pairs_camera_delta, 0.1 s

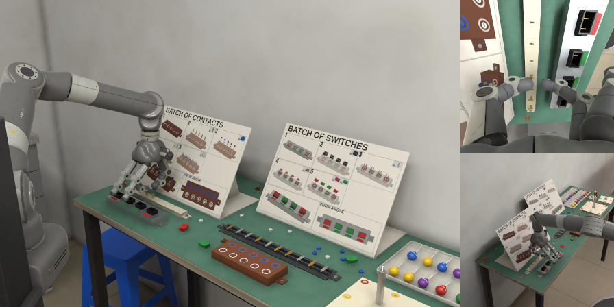R -264 119 1730, -4 96 29, -69 19 -70, 12, tips 0 -19 158, 30 123 158, 0 16 160, -30 125 157. Base. Camera 760, -1 -94 -35

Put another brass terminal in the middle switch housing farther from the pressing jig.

position x=+4 y=+8 z=+14 rotation rx=+0.6 ry=+0.0 rz=-0.1 thumb thumb_x=+0 thumb_y=-1 thumb_z=+0 index index_x=+0 index_y=+1 index_z=-1 middle middle_x=+0 middle_y=+0 middle_z=+0 ring ring_x=+0 ring_y=-1 ring_z=+1 | base forward=+0 left=+0 turn_left=+0.0
